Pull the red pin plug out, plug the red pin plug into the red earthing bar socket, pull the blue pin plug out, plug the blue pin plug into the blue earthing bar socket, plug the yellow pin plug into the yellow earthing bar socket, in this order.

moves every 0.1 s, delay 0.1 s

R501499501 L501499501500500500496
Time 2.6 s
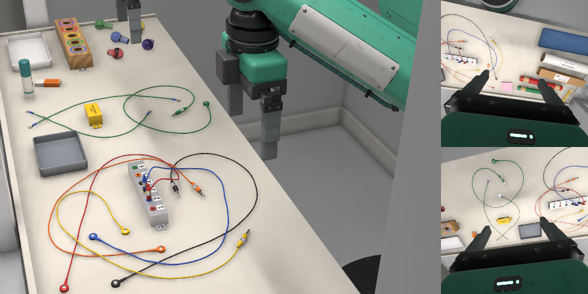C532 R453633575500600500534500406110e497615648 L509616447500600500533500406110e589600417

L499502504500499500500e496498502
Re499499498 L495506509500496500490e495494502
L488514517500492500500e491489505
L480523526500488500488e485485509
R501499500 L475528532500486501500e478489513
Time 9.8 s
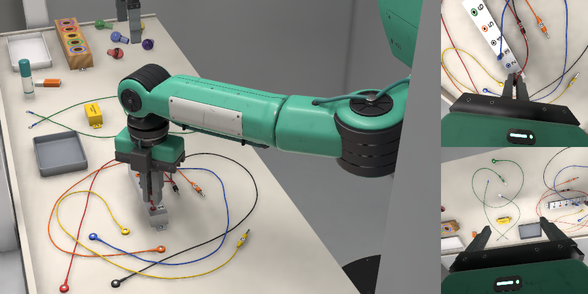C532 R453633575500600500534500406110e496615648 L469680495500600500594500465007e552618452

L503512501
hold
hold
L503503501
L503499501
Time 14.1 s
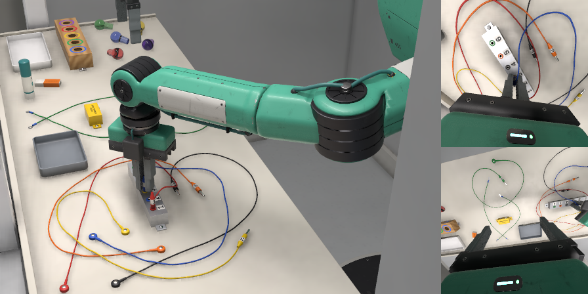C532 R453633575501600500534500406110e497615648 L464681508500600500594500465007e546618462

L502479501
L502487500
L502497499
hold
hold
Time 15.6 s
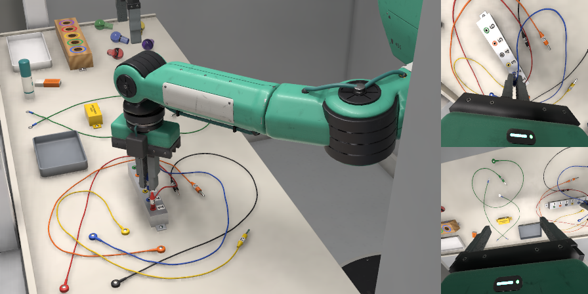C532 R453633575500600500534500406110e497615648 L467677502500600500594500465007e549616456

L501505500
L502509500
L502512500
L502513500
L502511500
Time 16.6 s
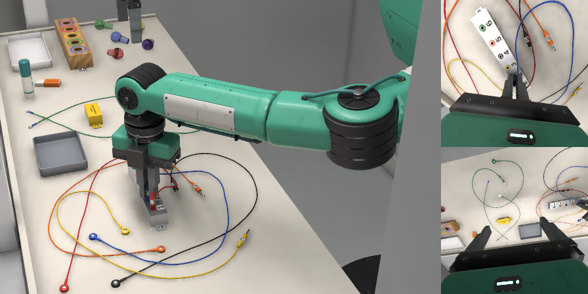C532 R453633575500600500534500406110e496615648 L467682502499600500594500465007e549619457

L502498500
hold
hold
hold
L502498500500500500514
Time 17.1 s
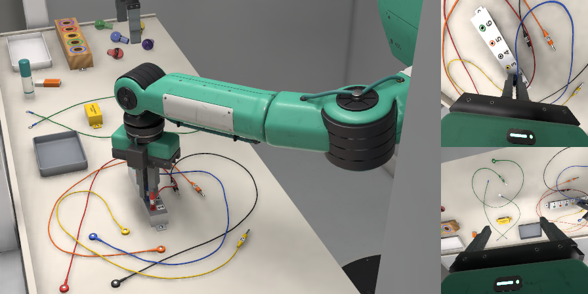C532 R453633575500600500534500406110e497615648 L467682502500600500594500465007e549618457

hold
L502498500
hold
L501498500
L501493500
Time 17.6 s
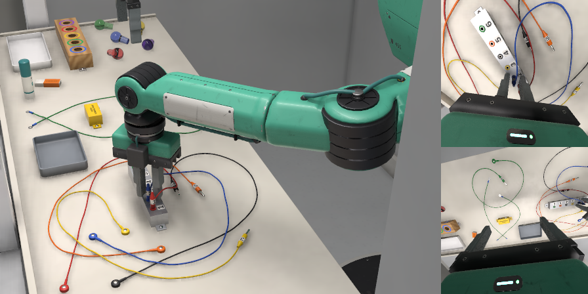C532 R453633575500600500534500406110e497615648 L467681502500600500594500465021e549618457

L502486500
L502476499
L504470498501500500500
L513477494505501498500
L523488489510501496503
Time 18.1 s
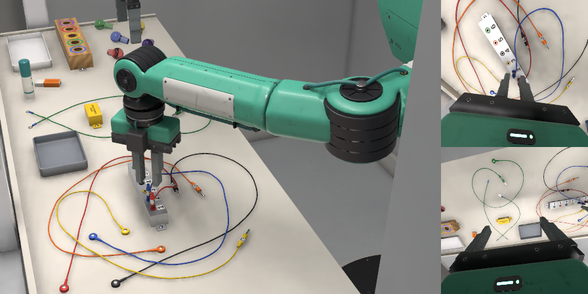C532 R453633575500600500534500406110e496615648 L468671501500600501594500465021e551613453

L533500483515501495500
L540508479517502493500
L544511478519503492500
L544510479519503492504
L544510479519502492500
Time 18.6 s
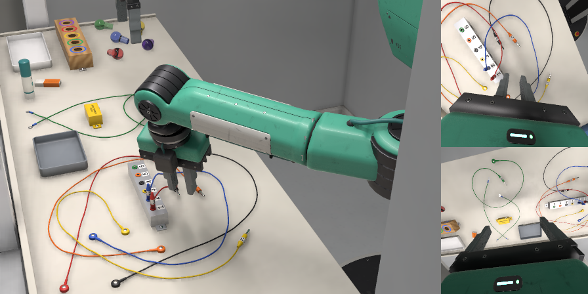C532 R453633575500600500534500406110e497615648 L485672492511596527592500462024e564620438

L543511479519502492500
L540512480517502492500
L534512484515502493500
L522510490510501496500
L511509495504501498500
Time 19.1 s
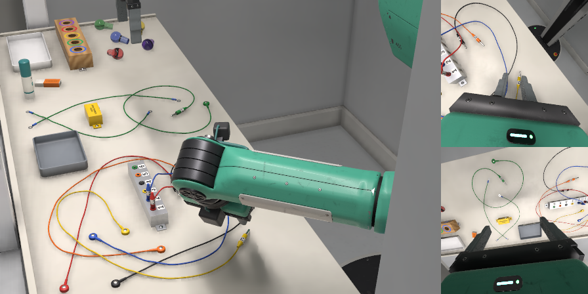C532 R453633575500600500534500406110e497615648 L508679480526578557591500458028e585632425

L504505499
L501501501500500499500
hold
hold
hold
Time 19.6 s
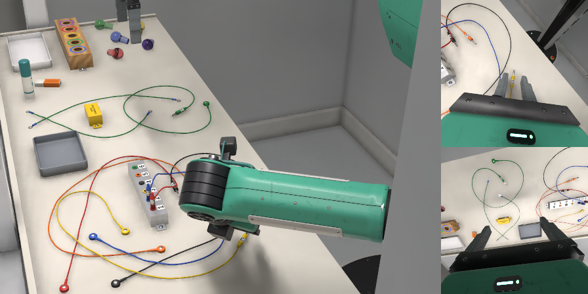C532 R453633575500600500534500406110e496615648 L509681480527577558591500458028e585632425

hold
hold
L500499501
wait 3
L501503501500500500497
L500507501
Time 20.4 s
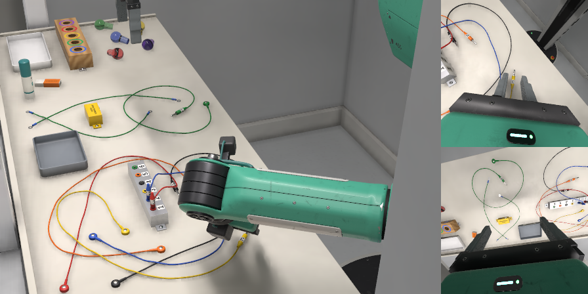C532 R453633575500600500534500406110e497615648 L509681480527577558591500458025e585633425

L500511501500499500496
L501513500
L501511500
L501507500
L501504500
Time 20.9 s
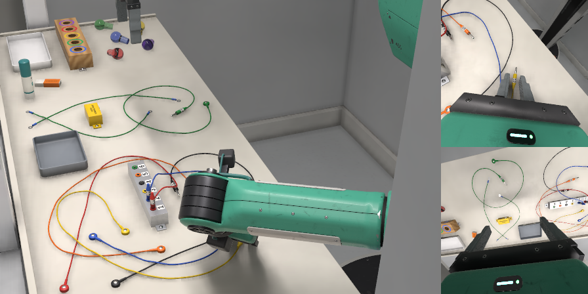C532 R453633575500600500534500406110e496615648 L509687480527576559591500458021e585635426

hold
L501500501
L501500501500500501478
hold
hold
hold
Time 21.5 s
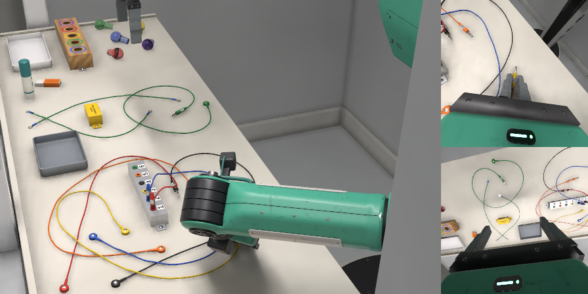C532 R453633575500600500534500406110e496615648 L509688480526577559591501459008e585635426

hold
hold
L501500501500500500500
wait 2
L501495501498500501500
L501489501497500502500
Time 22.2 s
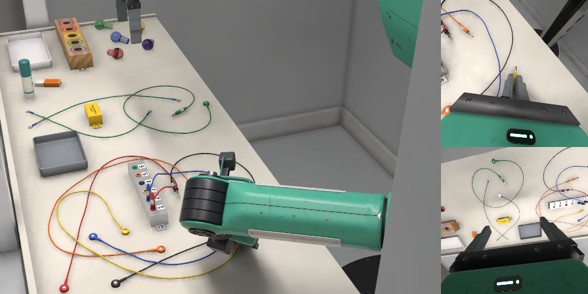C532 R453633575500600500534500406110e496615648 L509688480527577558591500458007e585635426

L499481502494500503500
L496475504490501504500
L488476507485502507500
L480481511481504509500
L475484514479505510500
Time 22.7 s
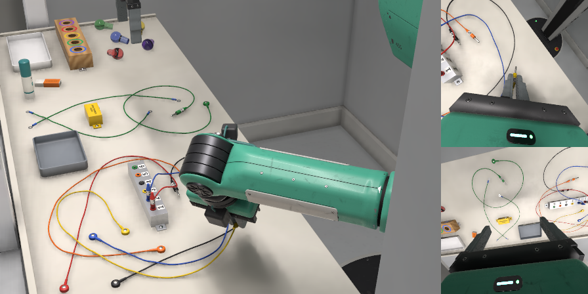C532 R453633575500600500534500406110e496615648 L506678481521587545590500457007e582629425

L473486516478504511500
L473488517478504512500
L474488517478505513500
L475488517478505513500
L474489517478505513500
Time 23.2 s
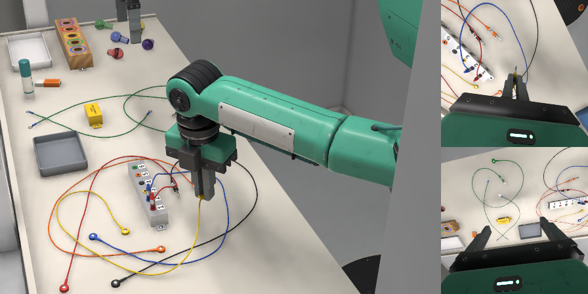C532 R453633575500600500534500406110e496615648 L490671491500600500586500448007e564616437

L475490517478505514500
L476490517479505514500
L476490518480505514500
L476491518480505515500
L477493517479505516500
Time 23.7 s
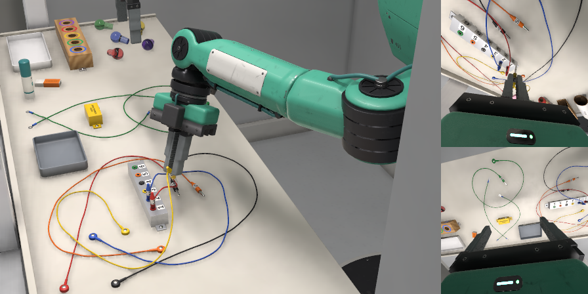C532 R453633575500600500534500406110e497615648 L475666501472588462580500441007e550608453

L478494516481504515500
L482500514485504512500
L487507510488503509500
L494515505493502506500
L499519501
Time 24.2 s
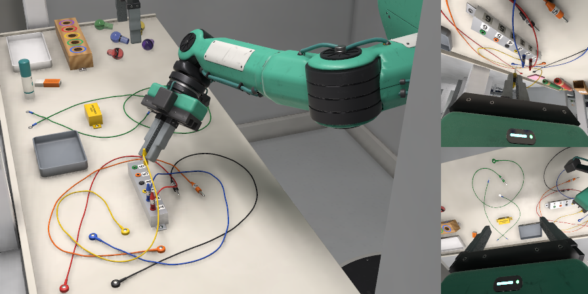C532 R453633575500600500534500406110e496615648 L465667509451565442576499435007e543608467

L501516499
L502510499
L502504499
hold
hold
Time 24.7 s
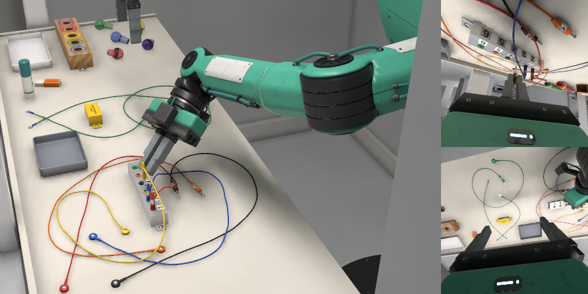C532 R453633575500600500534500406110e496615648 L465673509450564442576500435007e543611467

hold
hold
hold
L502499498
hold
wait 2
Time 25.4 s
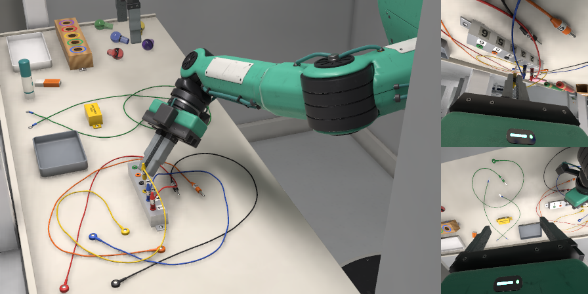C532 R453633575500600500534500406110e496615648 L465674508450564442576500435007e543611467

L501502499
L501506499
L502510499
L502511499
L501512499
L501512499
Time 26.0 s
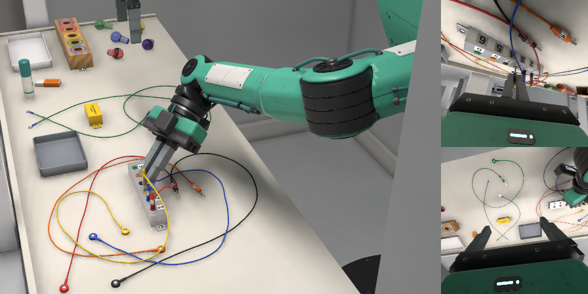C532 R453633575500600500534500406110e496615648 L465678508450564442576500435007e543614468

L501510498
L500510497
hold
hold
L501503498
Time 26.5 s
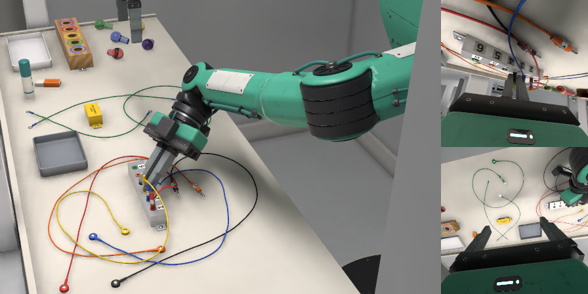C532 R453633575500600500534500406110e496615648 L465680508450563441576500435007e543615468

L502499499
hold
hold
hold
hold
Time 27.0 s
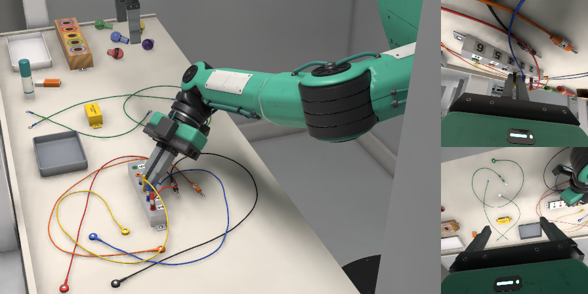C532 R453633575500600500534500406110e496615648 L465680508450564442576500435007e543614468

L502499499500500500514
L502499499500500500510
hold
L501498500
L501498501
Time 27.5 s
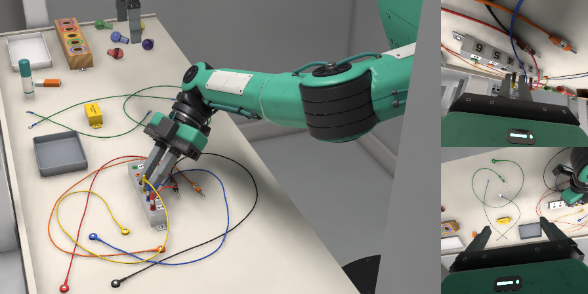C532 R453633575500600500534500406110e496615648 L465680508450564442576500435017e543614468

L503495502
L505491504500499500503
L508483508
L511475512500500500515
L512468513
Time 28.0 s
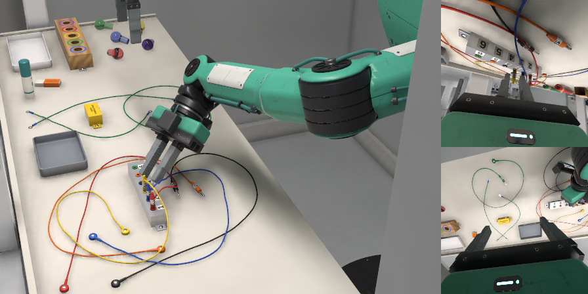C532 R453633575500600500534500406110e496615648 L467675511450564441576500435031e542611468

L512464512500500500518
L511463511
L510464510500500500506e498477503
L508472508e498476505
Re499502497 L505482505e498476505
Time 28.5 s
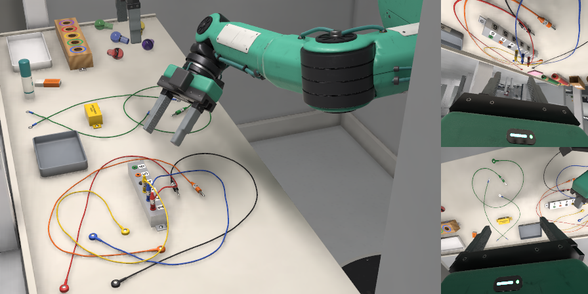C532 R453633575500600500534500406110e497614648 L473656518450564442576500435060e542598469

L503492501e499485505
Le500496501
L501498499
hold
hold
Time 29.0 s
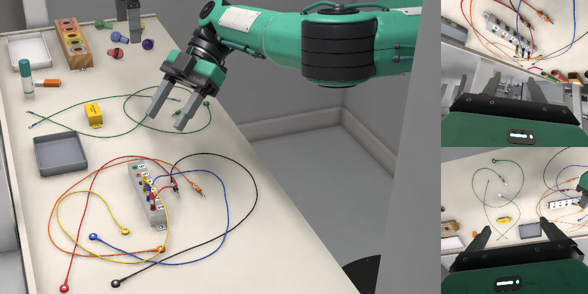C532 R453633575500600500534500406110e497615648 L473653518450564442576500435060e542594470

hold
hold
hold
hold
hold
